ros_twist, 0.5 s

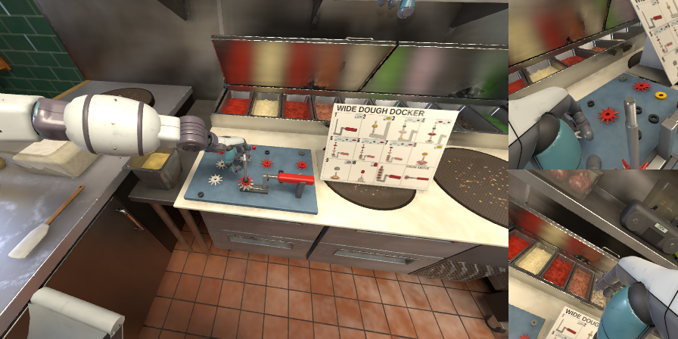R 681 -125 1460, 0 0 -100, 100 0 0, 119, tips 21 -14 152, 30 130 154, 6 130 155. L 622 188 979, -4 -31 -95, -97 24 -3, 13, tips 25 -33 134, 27 -80 135, 9 -54 84. Base. Head 14 48. Camera 155 20 1500, 65 17 -74, 25 -97 0

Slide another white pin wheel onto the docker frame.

right_twist: {linear: {x: 0.000, y: 0.000, z: 0.000}, angular: {x: 0.00, y: 0.00, z: 0.00}}
right_gripper: {position: 0.119}
right_thumb: {thumb_x: 0.000, thumb_y: 0.000, thumb_z: 0.000}
right_index: {index_x: 0.000, index_y: 0.000, index_z: 0.000}
right_middle: {middle_x: 0.000, middle_y: 0.000, middle_z: 0.000}
left_twist: {linear: {x: 0.168, y: 0.036, z: -0.087}, angular: {x: 0.03, y: 0.01, z: 0.05}}
left_gripper: {position: 0.022}
left_thumb: {thumb_x: 0.000, thumb_y: 0.003, thumb_z: -0.002}
left_index: {index_x: -0.002, index_y: -0.008, index_z: 0.000}
left_middle: {middle_x: 0.000, middle_y: -0.002, middle_z: 0.009}
cmd_vel: {linear: {x: 0.000, y: 0.000}, angular: {z: 0.000}}
head: {pan: 0.00, tilt: 0.00}
